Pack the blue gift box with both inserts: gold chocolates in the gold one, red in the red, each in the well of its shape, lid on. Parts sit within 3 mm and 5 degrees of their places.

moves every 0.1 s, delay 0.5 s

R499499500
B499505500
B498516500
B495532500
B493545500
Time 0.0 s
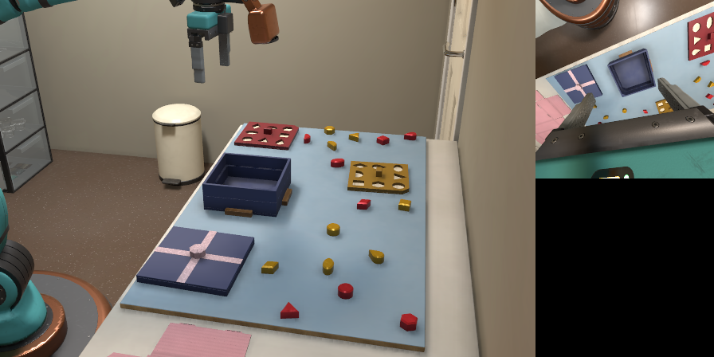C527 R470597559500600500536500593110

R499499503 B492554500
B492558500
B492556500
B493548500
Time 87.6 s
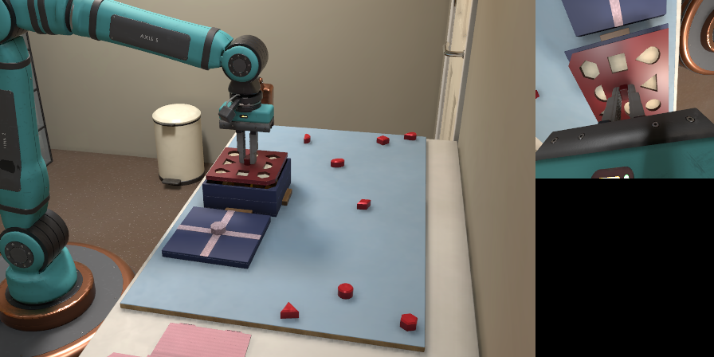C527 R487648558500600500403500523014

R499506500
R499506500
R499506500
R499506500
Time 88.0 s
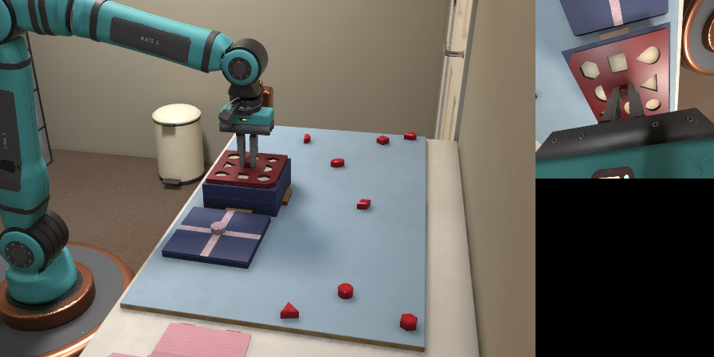C527 R487650558500600500403500523014

R499506500
R499505500
R499505500
R499505500
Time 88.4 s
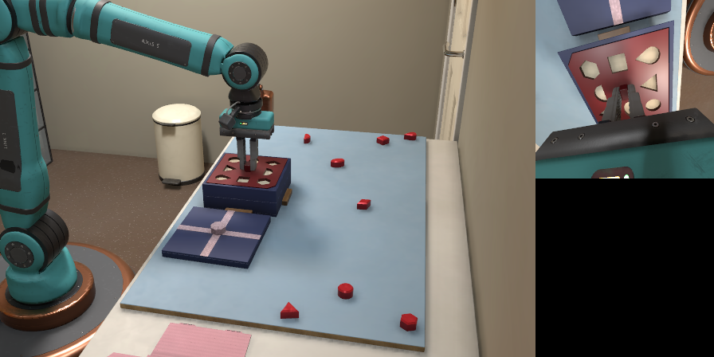C527 R487653558500600500403500523014

R499506500
R499506500
hold
hold
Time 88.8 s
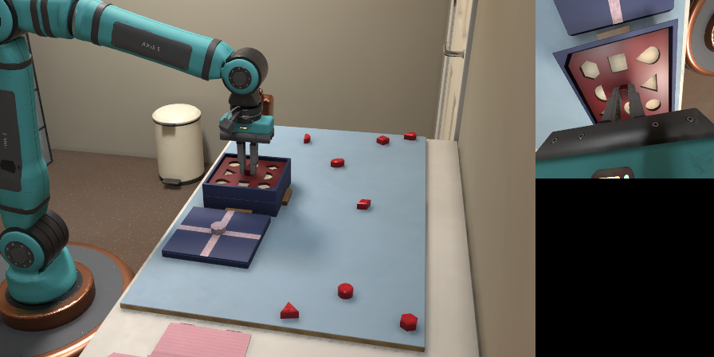C527 R487655558500600500403500523014

R499499500
hold
hold
hold
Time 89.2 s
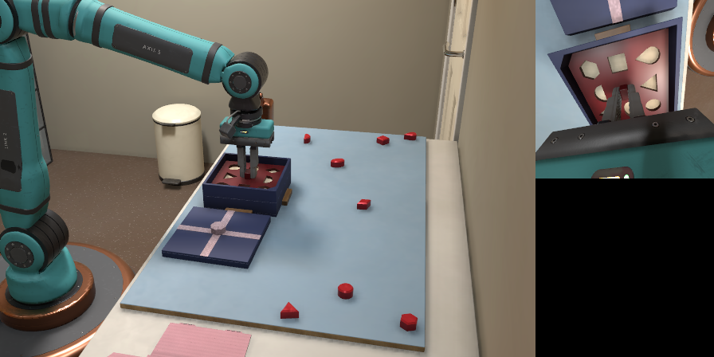C527 R487657558500600500403500523014

hold
hold
R499499500500500500510
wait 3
R499498501
R499493501
R499487500
R499482500
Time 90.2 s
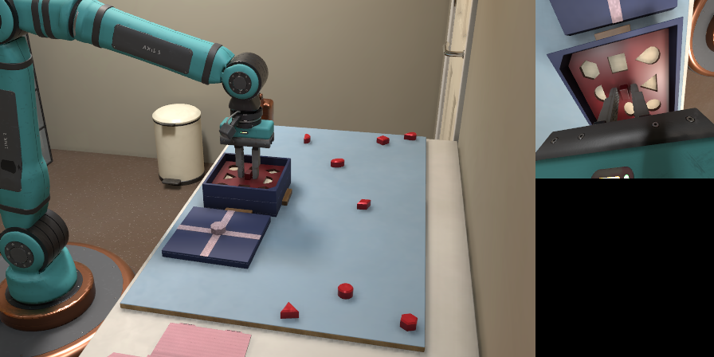C527 R487657558500600500403500523024

R501481501500501500504
R508485506500505500500
R517491512500510500500
R531497522500519500500
R544499530500526500500
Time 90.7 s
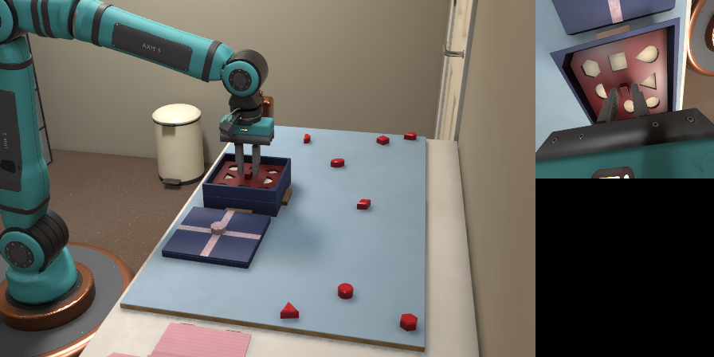C527 R487654558500600500403500523024

R554500537500532500500
R559499540500535499500
R560499541500536499500
R560499541500536499500
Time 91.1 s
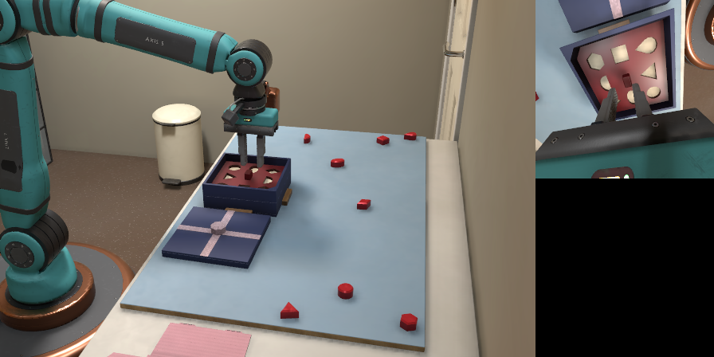C527 R492651561500600500405500533028

R560502541500536500500
R560506541500536499500
R556514538500533499500
R548522534500529499500
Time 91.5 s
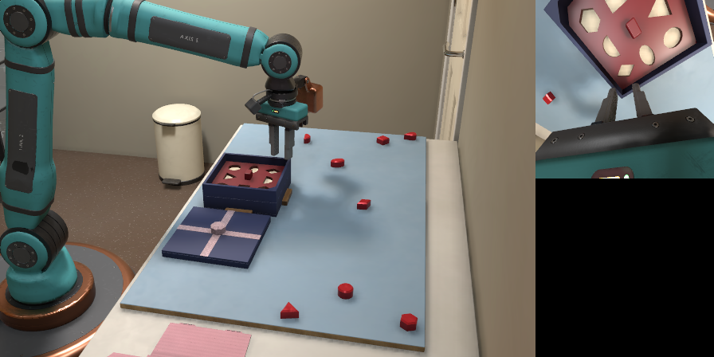C527 R511651574500600500425500566028

R535524524501522499500
R521522515501514499500
R510513506
R503506502
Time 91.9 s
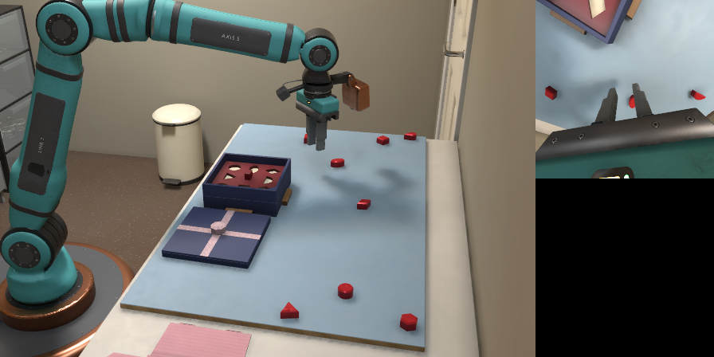C527 R531653588500600499458500591028

hold
R499499500500500500500
hold
hold
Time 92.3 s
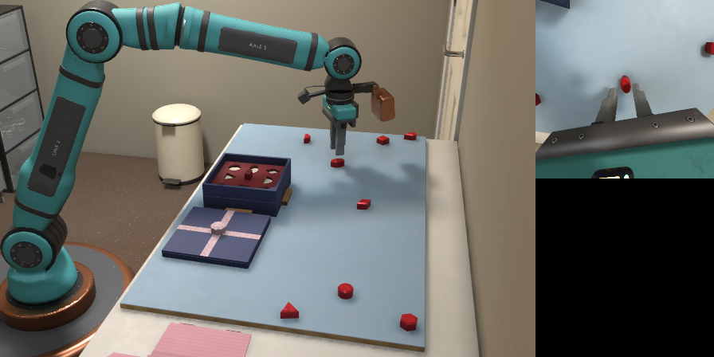C527 R541661595500600500478500598028

R498503499500501500500
R498508499500502500500
R498512499
R499513499
R499510499
R499506500500501500497
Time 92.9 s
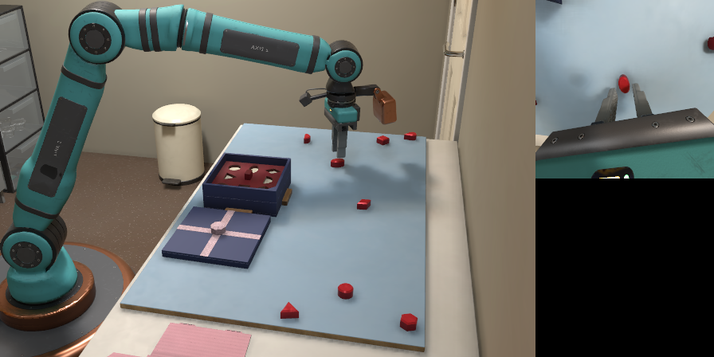C527 R541661595500600500478500598028

hold
R499500500500500500497
hold
R498499499500500499497
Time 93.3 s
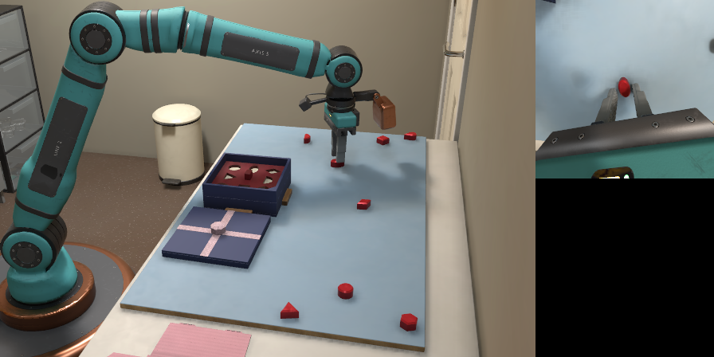C527 R541666595500600500480500598028

hold
R498497499
R499491499500500500500
R497483498500498500497
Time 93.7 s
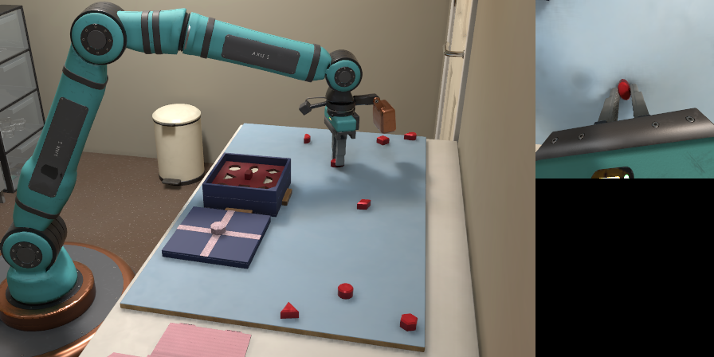C527 R541667595500600500480500598022

R488471495500493500500
R476463489500486500500
R459458480500475500500
R445461473500466500500
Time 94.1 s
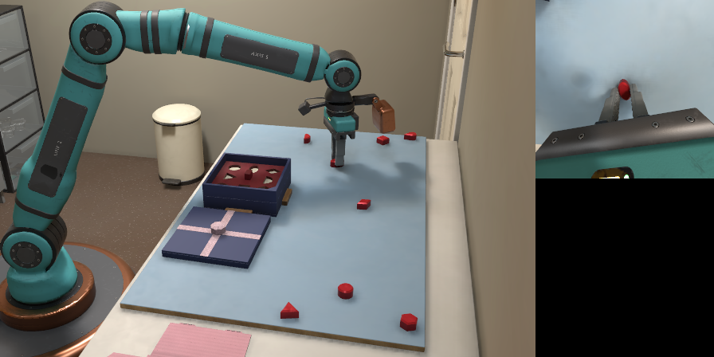C527 R541667595500600500481500598020

R434471468500459500500
R430482466500456500500
R428492464500455501500
R429497465500455501500
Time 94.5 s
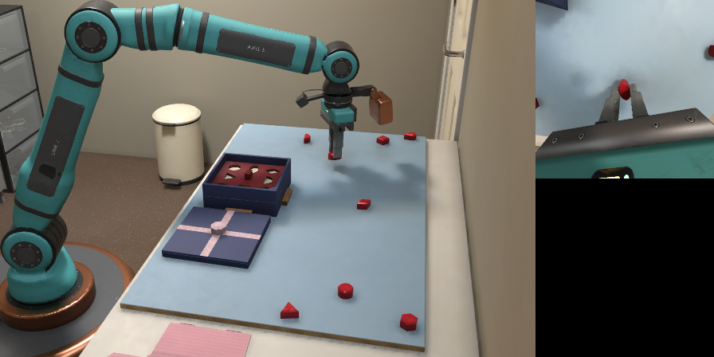C527 R537658593500600500471500596019

R433500467500458501500
R441501472500464500500
R458501480500474500500
R474501487500484500500
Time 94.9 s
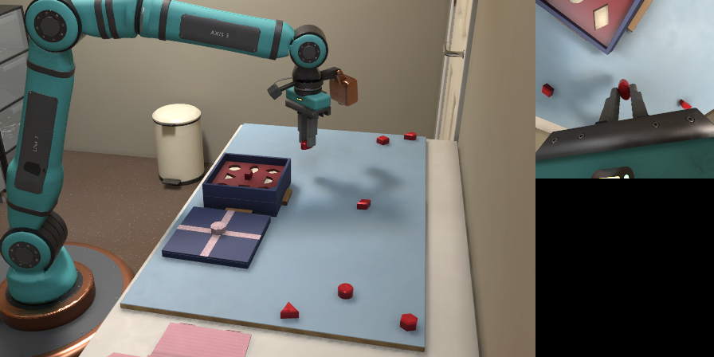C527 R513649581501600500426501567019

R488501494
hold
hold
hold
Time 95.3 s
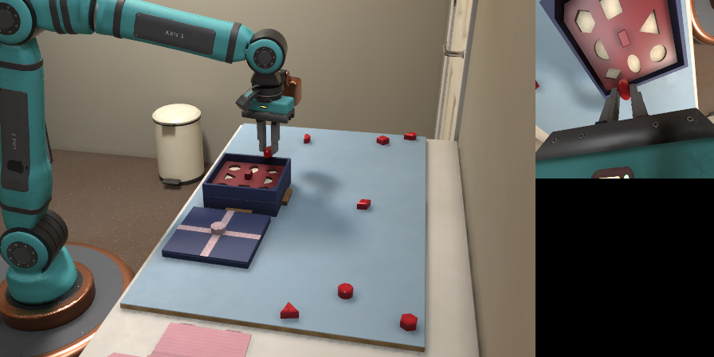C527 R492649571501600500404501529019

R499507500
R499516500
R499520500
R498516500
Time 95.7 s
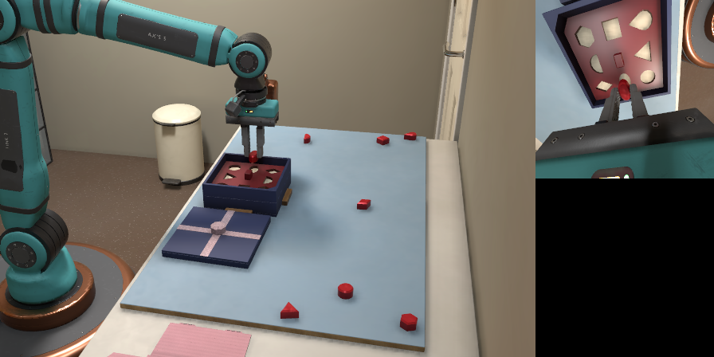C527 R490650569501600500403500523019

R499511500
R499507500
hold
hold
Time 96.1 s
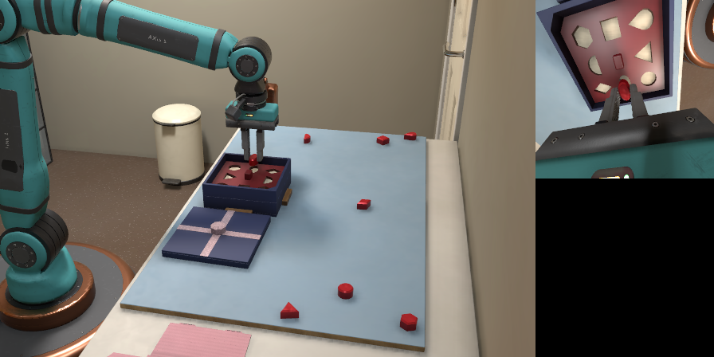C527 R490654569500600500403500523019

hold
hold
R499499500500499500506
hold
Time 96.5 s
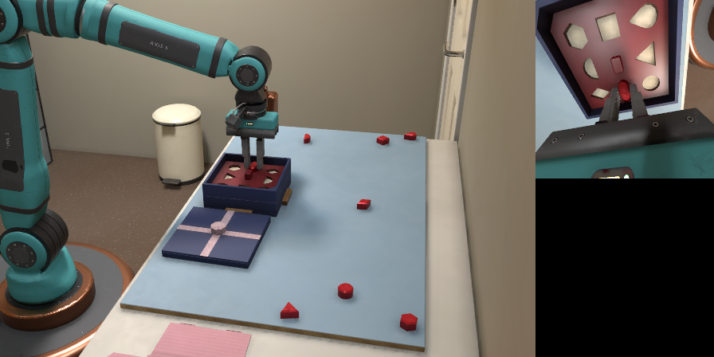C527 R490657569500600500403500523019

hold
hold
R499495500
R499489500
R499483500
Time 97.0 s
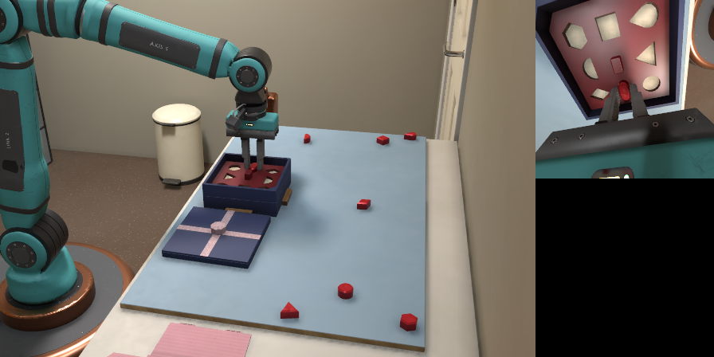C527 R489657569500600500403500522025

R499480500
R502482506
R508489515
R516495531
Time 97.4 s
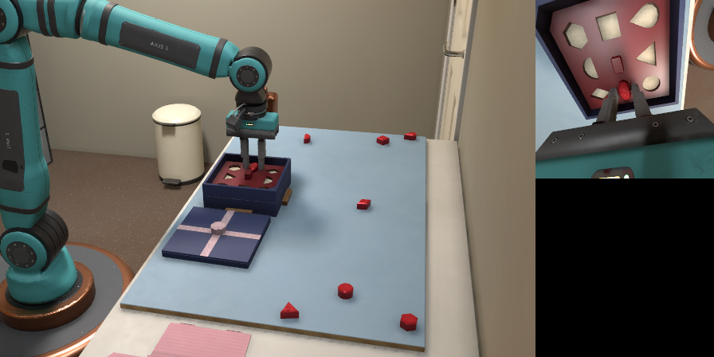C527 R490656569500600500403500522025

R525498547500498500500
R532499560
R536499567500497500500
R538499571
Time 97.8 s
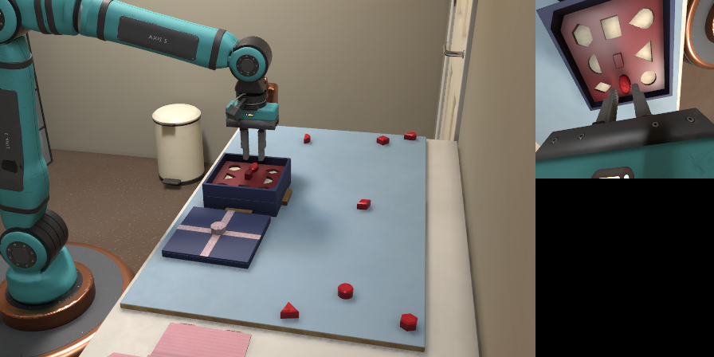C527 R491651572500600500403500522025

R539499572500497500500
R539499572
R539499572501497500500
R536504568
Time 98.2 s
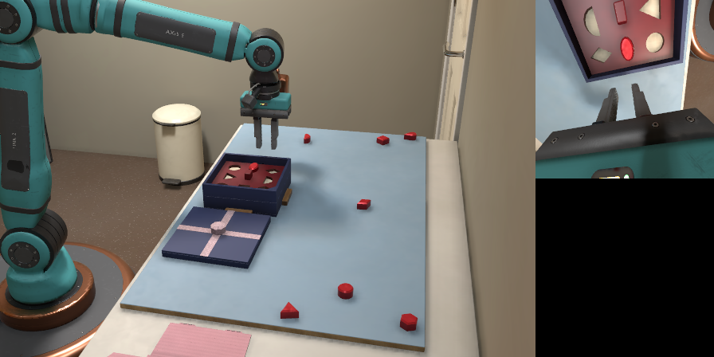C527 R500651589500600500402500521025

R533514562501498499500
R526523549501498499500
R517529533
R509524517
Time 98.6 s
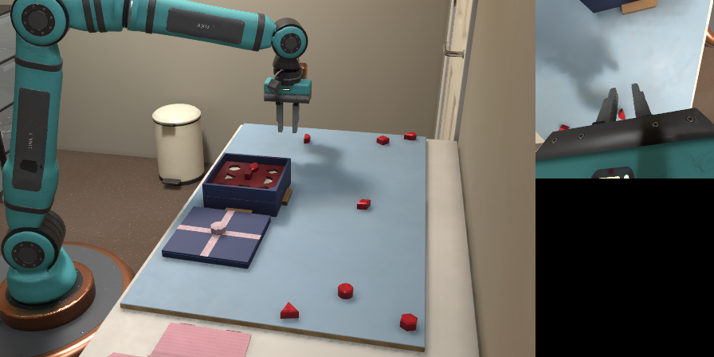C527 R514651613500600499402500518025

R503514507
hold
R499500500500500500500
hold
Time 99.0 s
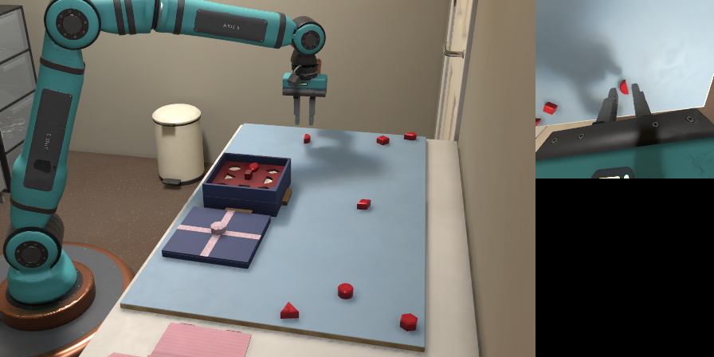C527 R524659632500600500401500515025

hold
R499504499
R499508498
R499512499
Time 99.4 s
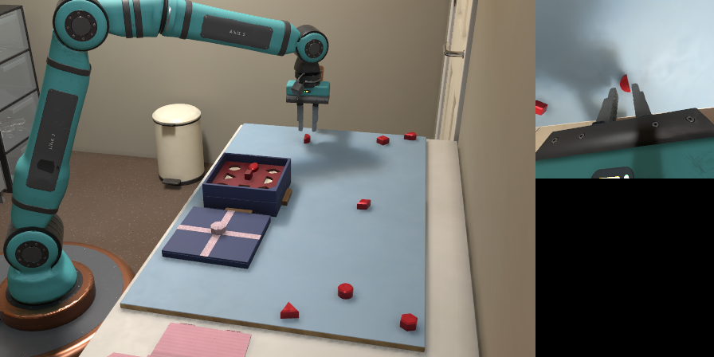C527 R524661633500600500401500515025

R499513499
R499510500
R499506499500500500497
R499502499
